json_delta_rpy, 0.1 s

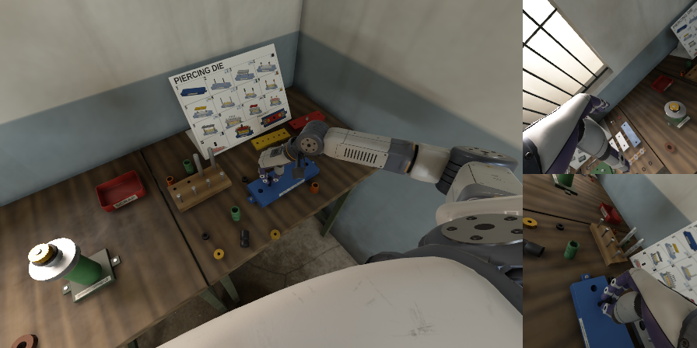R 496 -232 911, -1 -1 -100, 64 77 -1, 0, tips 16 38 124, 24 55 126, 6 51 125, -10 42 58, -22 41 52. L 358 514 1380, 0 0 -100, -100 0 0, 96, tips 15 12 123, 21 -106 124, 4 -106 125, -13 -107 122, -28 -104 102. Base. Head -24 53. Camera 118 -30 1512, 55 -24 -80, -41 -91 0

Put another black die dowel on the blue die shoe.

{}
